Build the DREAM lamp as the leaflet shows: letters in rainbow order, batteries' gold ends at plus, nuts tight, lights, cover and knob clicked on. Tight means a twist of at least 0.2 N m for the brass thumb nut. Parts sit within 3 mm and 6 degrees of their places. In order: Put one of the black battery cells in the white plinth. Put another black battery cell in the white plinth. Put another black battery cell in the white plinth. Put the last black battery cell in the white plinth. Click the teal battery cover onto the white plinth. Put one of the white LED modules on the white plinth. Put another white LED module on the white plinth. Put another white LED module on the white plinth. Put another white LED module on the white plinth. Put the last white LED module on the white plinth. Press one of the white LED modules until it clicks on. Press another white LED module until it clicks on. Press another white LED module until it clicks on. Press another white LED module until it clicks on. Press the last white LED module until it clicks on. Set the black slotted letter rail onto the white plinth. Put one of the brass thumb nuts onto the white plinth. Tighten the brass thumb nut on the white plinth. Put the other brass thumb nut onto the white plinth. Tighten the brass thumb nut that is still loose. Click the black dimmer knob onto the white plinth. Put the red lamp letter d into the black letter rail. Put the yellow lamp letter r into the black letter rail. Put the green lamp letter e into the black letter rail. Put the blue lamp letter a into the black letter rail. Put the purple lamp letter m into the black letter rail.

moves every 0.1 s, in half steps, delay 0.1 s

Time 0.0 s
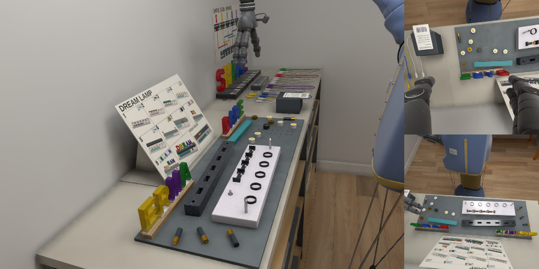C523 R546559581499600500446499416153t500408677i515590678m485590678e652456612

R501498496
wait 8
Rt500501500i500499500m500499500
R501494498t500509500i500491500m500491500
R501492498t500512500i500488500m500488500
R501492496t500511499i500489499m500489499
Rt500508499i500490499m500490499
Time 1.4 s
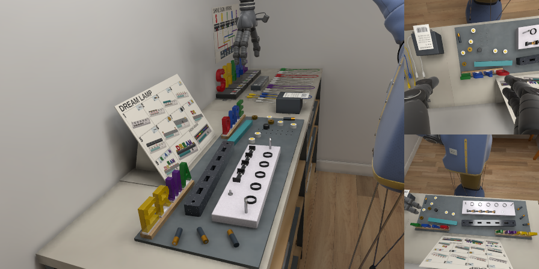C523 R547558582499600500446499416136t500420677i515578678m485578678e653456612

Rt500506500i500489500m500489500
Rt500506500i500488500m500488500
Rt500506500i500488500m500488500
Rt500507500i500488500m500488500
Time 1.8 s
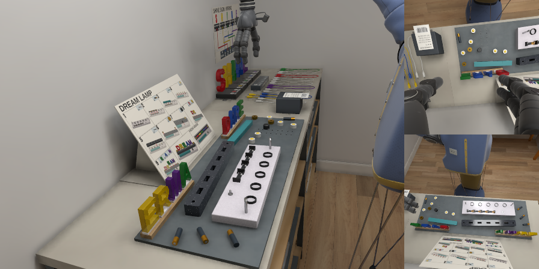C523 R547558582499600500446499416114t500428677i515564678m485564678e653456612

R502496494t500508500i500488500m500488500
Rt500509500i500488500m500488500
Rt500509500i500488497m500488497
Rt500509500i500488492m500488492
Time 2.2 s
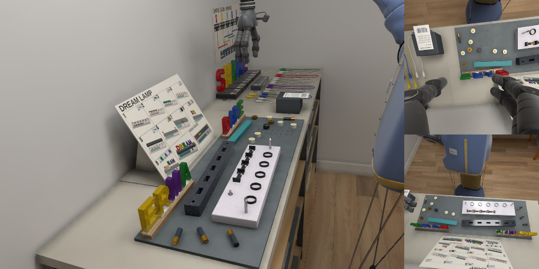C523 R547557581499600500446499416089t500438677i515549677m485549677e653456612

Rt500509500i500487486m500487486
Rt500510500i500488486m500488486
Rt500510497i500489490m500489490
Rt500512490i500490495m500490495 B499503502
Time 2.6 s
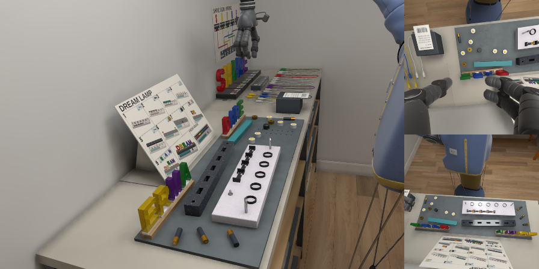C523 R547557581499600500446499416063t500448677i515534663m485534663e653456612

Rt500512485i500491498m500491498 B495512506
Rt500512486i500495500m500495500 B490525512
Rt500510491i500495500m500495500 B484537518
Rt500508496 B480546523
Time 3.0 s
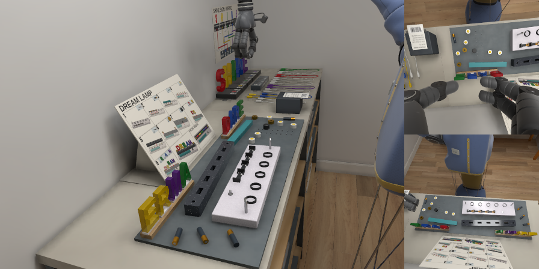C523 R541558567499600499449499414036t500466660i515524660m485524660e645456601

Rt500506499 B477553527
Rt500505500 B476557529
Rt500506500 B476557529
Rt500504499i500498499m500498499 B477553526
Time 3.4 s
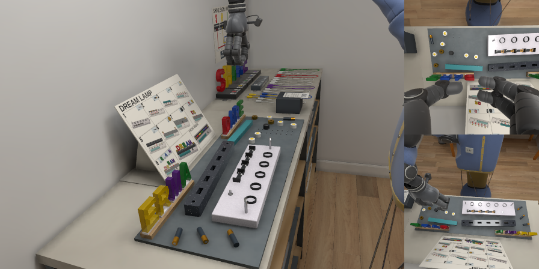C523 R529557530500600500456500410026t500473659i515522660m485522660e631456573

R502498501t500503500i500500501m500500501 B480546523
Rt500502499i500497499m500497499 B485536519
Rt500501500i500501500m500501500 B490525513
Ri500501500m500501500
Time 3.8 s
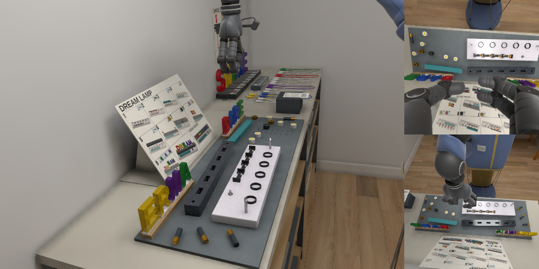C523 R523557505500600500461500408022t500477658i515521659m485521659e622456554

Rt500500501
hold
hold
hold
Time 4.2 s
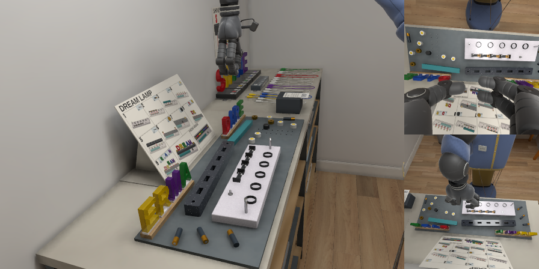C523 R523558506500600499461499408023t500476659i515522660m485522660e622456553

hold
hold
hold
R502498499
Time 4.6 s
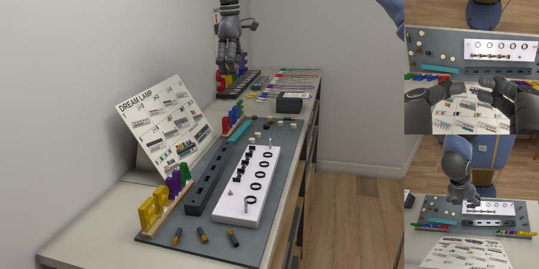C523 R523557505500600500462499408023t500477659i515522660m485522660e622456553

R501492496
R502480494e498486501
R501468496e497474503
R501458496e497464503
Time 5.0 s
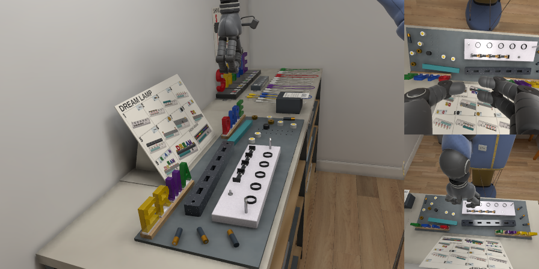C523 R523554504499600500462499408023t500477659i515522660m485522660e622452553

R501452496e498462501
R501444498e500458500
R501450498e499460502
R503456497e498462501
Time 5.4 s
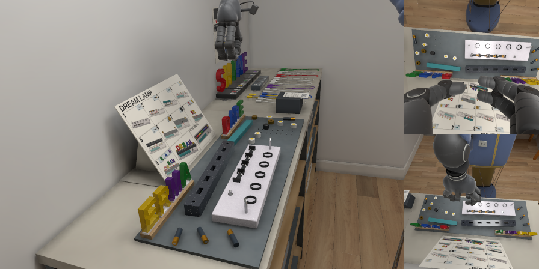C523 R523543505499600500462499408023t500477659i515522660m485522660e622443553

R503462497e497464503
R501458496e497462503
R501456496e497460503
R501454496e497460503
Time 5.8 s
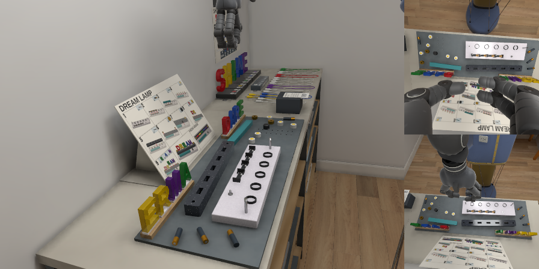C523 R523536505499600500462499408023t500477659i515522660m485522660e622437553

R503454497e497460503
R501452496e499460502
R501456496e497462503
R501458496e497462503
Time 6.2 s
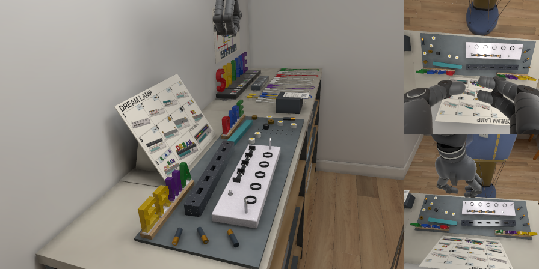C523 R523525505499600500462499408023t500477659i515522660m485522660e622425552

R501454496e497460503
R501454496e497460503
R503454497e497460503
R503460497e496462505
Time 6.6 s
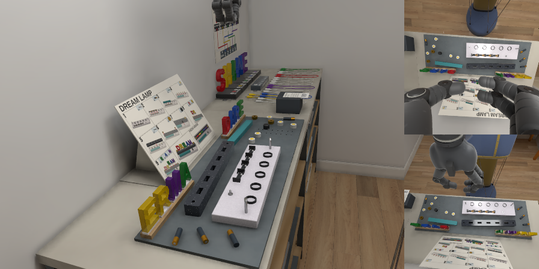C523 R523517504500600500462499408023t500477659i515522660m485522660e622418553

R501470496e494468507
R501482496e495482505
R501492498
hold
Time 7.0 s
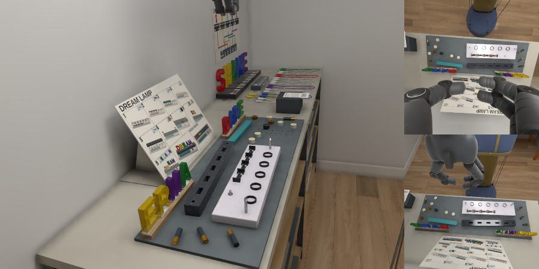C523 R523513505500600500462499408023t500477659i515522660m485522660e622411553

hold
hold
hold
R505488497500496500500
R507482504500490500500
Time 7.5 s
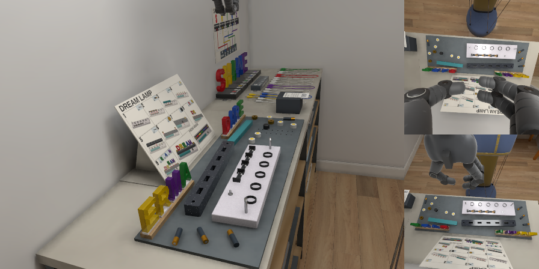C523 R523512505500600500462499408023t500477659i515522660m485522660e622411553

R522494519500472500500
R536516535500452500500
R548540549500436500500e545514538
R556556560500424500500e550520543
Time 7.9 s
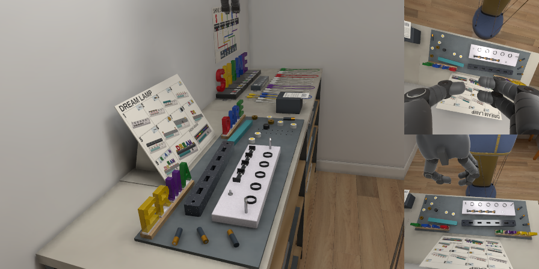C523 R528514510500600499487499401023t500477659i515522660m485522660e630412558

R560568561500418500500e550528550
R560574561500418500500e542550566
R558576560500418500500e539566575
R557580562502418501500
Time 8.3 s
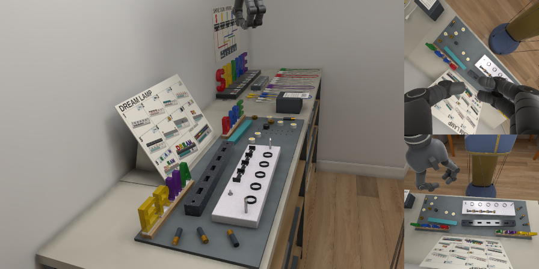C523 R540529524500600499545499411023t500477659i515522660m485522660e640421571

R559584563502418501500
R560582561502418501500e546550549
R560584561500418500500e547550547
R558588560500418500500e547554547
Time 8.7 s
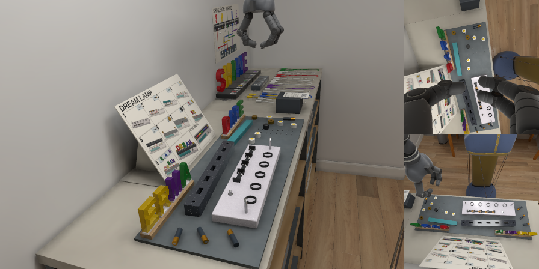C523 R551546537500600499584500446023t500477659i515522660m485522660e647429580

R558590560502418501500e546558544
R558590560502420501500e546560542
R556590560500420500500e548570545
R556592558500422500500e550588552
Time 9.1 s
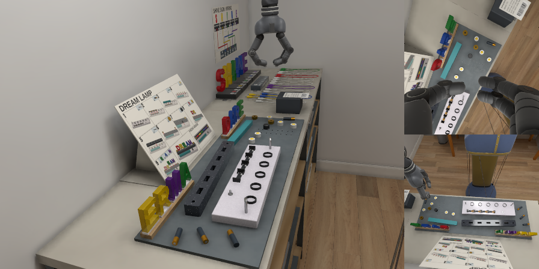C523 R565568552500600499599500511023t500477659i515522660m485522660e660444591

R556594558502422501500e553608555
R554596557502424501500e557610549
R553596555502426501500e557606541
R550598552502428501500e557602535
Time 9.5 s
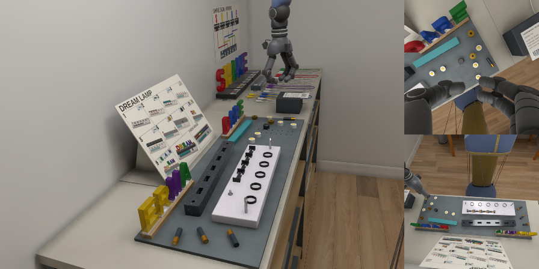C523 R576589565500600499578500563023t500477659i515522660m485522660e671466601

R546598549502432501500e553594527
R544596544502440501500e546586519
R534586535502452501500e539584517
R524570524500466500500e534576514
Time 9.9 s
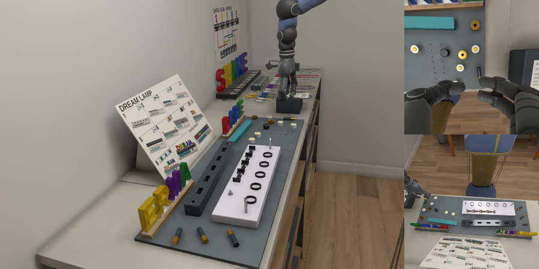C523 R585608575501600499544500590023t500477659i515522660m485522660e679480605

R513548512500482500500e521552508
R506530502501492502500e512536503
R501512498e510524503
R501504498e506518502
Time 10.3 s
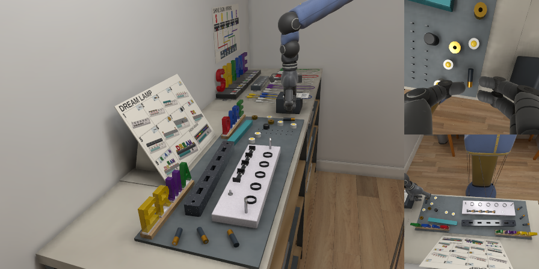C523 R588621578500600499529501596023t500477659i515522660m485522660e682492607

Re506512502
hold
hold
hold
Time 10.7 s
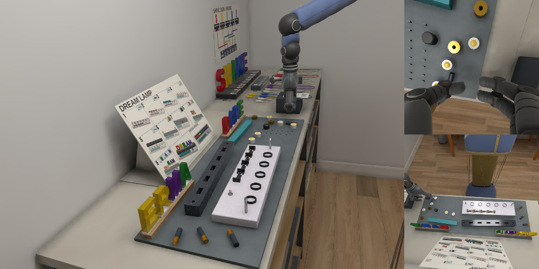C523 R588622579500600500529500596023t500477659i515522660m485522660e683494607

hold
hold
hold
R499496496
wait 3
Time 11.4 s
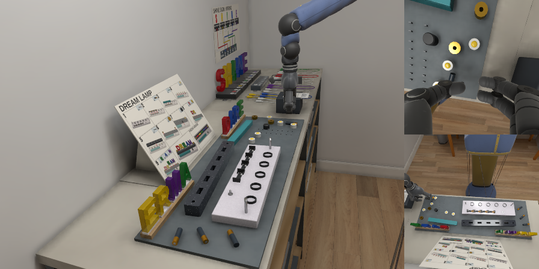C523 R588622578500600500529500596023t500477659i515522660m485522660e683494607

R502488494500506500500t500497500i500503500m500503500
R501480488500516500500e508514500
R499480473500534500500t500498500i500502500m500502500e504518501
R499488458501550498500
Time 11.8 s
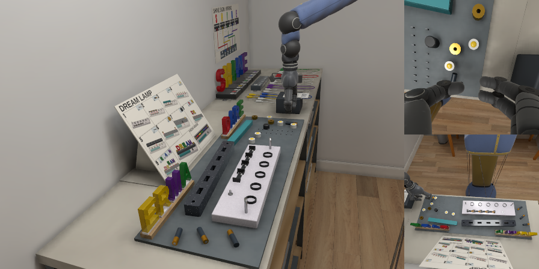C523 R588619576500600499541501591028t500474659i515524660m485524660e684496607

R497496451501560498500
R497504451500564500500
R499510458500554500500
R502512471500536500500
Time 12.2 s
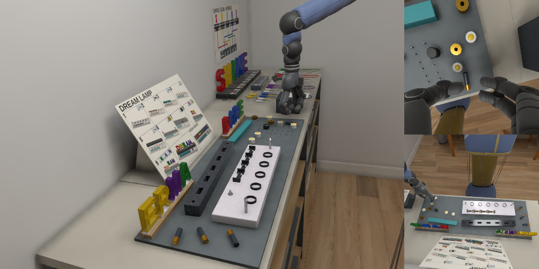C523 R587620568500600500573500569028t500474659i515524660m485524660e679495607

R502510484500518500500e498518501
R502506494e508520502
Re508518500
hold
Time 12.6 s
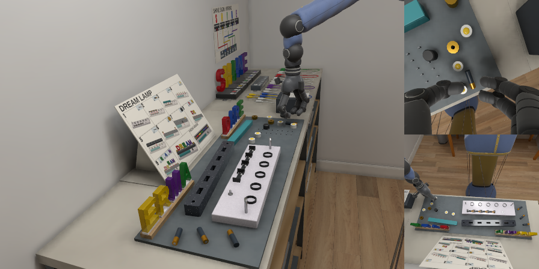C523 R588622565500600500580500559028t500474659i515524660m485524660e677498608

R501498496
hold
hold
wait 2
R502506499
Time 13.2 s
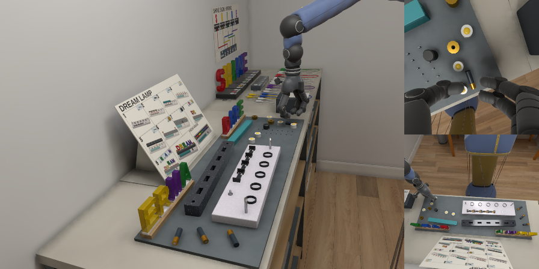C523 R587622565500600500580500560028t500474659i515524660m485524660e678499608

R502518501
R502528501500498500500
R501532498
R501528498e501524502
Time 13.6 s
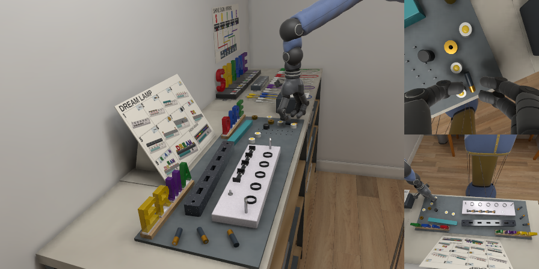C523 R588627565501600500580500560028t500474659i515524660m485524660e676501608

R501518498e506526502
R501508496
R501500496
hold
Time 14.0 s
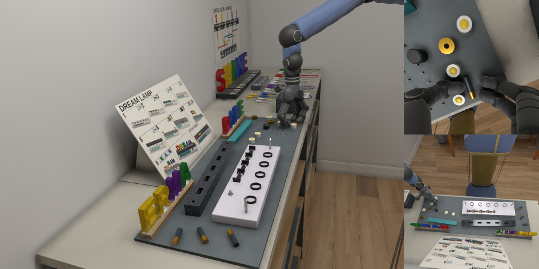C523 R588631566501600500580500560028t500474659i515524660m485524660e676504608

Rt500505500i500496500m500496500
Rt500506500i500495500m500495500
Ri500495500m500495500
Rt500503500i500495500m500495500
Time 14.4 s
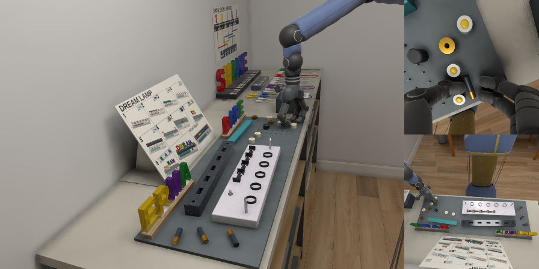C523 R588631565500600500580500560022t500478659i515522660m485522660e676504608

Rt500502500i500495500m500495500
Rt500503500i500495500m500495500
Rt500503500i500495500m500495500
Rt500504500i500495500m500495500
